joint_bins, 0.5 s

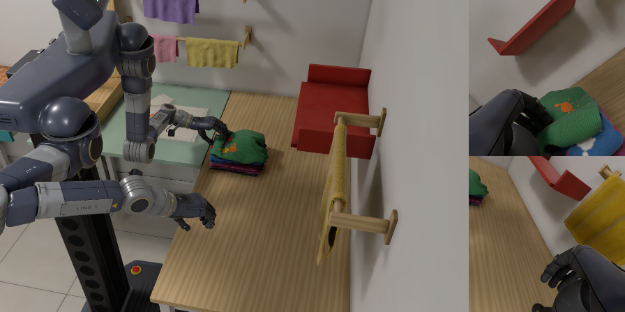R joints 92 103 -107 132 93 -23 -5, 358 -211 1113, 11 10 -99, 76 63 14, 30, tips 15 24 124, 21 69 125, 4 69 125, -13 70 122, -28 72 109. L joints 86 -12 3 87 75 -85 -104, 295 411 894, 59 0 -80, -80 0 -59, 40, tips 15 -19 124, 21 -74 125, 4 -73 125, -13 -73 122, -28 -75 110. Torso joints 718. Base. Camera 591 -945 1982, -13 75 -64, 99 17 0

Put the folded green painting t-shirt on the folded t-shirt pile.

128 128 128 128 128 128 128 81 128 128 128 128 128 128 128 128 128 128 128 128 128 128 128 129 127 135 135 120 121 132 107 128 126 128 128 129 128 128 128 128 128 128 128 128 128 128 128 128 128 128
